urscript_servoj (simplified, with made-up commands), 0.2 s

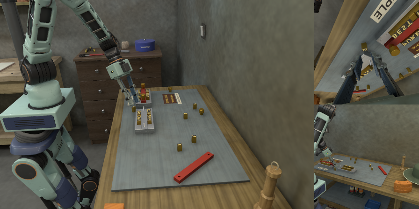R joints 45 28 78 140 -75 55 -54, 400 41 74, 35 -29 -89, 63 77 -1, 28. Torso joints 416. Base. Camera 460 -929 517, 5 90 -44, 100 -7 -3
servoj([0.7870, 0.4802, 1.3619, 2.4392, -1.3008, 0.9538, -0.9348])
rq_move(203)
set_torso([0.416])
set_base([0.000, 0.000, 0.0000])

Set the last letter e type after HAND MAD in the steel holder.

servoj([0.7237, 0.5071, 1.2984, 2.4400, -1.3367, 0.9624, -0.8728])
